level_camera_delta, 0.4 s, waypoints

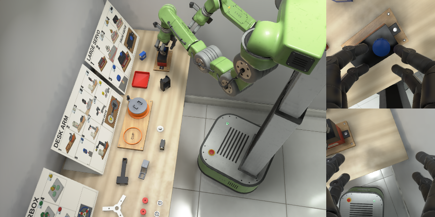R 125 1124 1169, -42 88 22, 46 -1 89, 108, tips 18 -62 146, 18 62 147, -18 62 147, -18 -62 147. L -19 1178 1070, -6 100 6, 71 0 71, 38, tips 18 27 147, 18 -27 146, -18 -27 146, -18 27 146. Base. Camera 1276, -2 86 50, 100 3 0

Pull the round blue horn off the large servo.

R500500500500500500501t500500500i500501500m500501500r500499500 L500512500500500500500t500500500i500500500m500500500r500500500 B500500500
